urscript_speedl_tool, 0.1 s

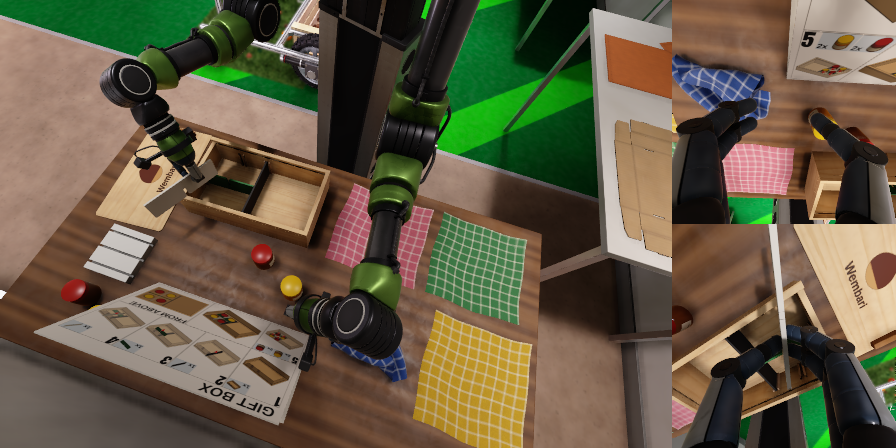R -307 652 417, -4 100 1, -74 -4 68, 0, tips 0 -8 144, 12 8 146, -12 8 146. L 8 659 70, 0 100 0, -94 0 34, 59, tips 0 39 145, 12 -37 146, -12 -37 146. Base. Camera 813, 6 91 41, 100 -7 0

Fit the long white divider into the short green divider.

speedl(in_tool([-0.150, -0.001, 0.008, -0.09, 0.05, -0.67]), a=5) # right
rq_move(255) # right
set_thumb([0.000, 0.000, 0.000]) # right
set_index([0.000, 0.000, 0.000]) # right
set_middle([0.000, 0.000, 0.000]) # right
speedl(in_tool([0.000, 0.000, 0.000, 0.00, 0.00, 0.00]), a=5) # left
rq_move(135) # left
set_thumb([0.000, 0.000, 0.000]) # left
set_index([0.000, 0.000, 0.000]) # left
set_middle([0.000, 0.000, 0.000]) # left
set_base([0.000, 0.000, 0.00])
